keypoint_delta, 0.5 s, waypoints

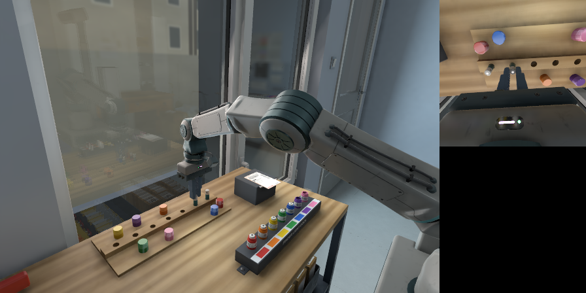R -72 421 723, 0 100 0, -67 0 -74, 13. Base. Camera 485, 1 33 94, 100 -2 0

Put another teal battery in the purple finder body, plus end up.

R551430499495500498501500506 B500500499
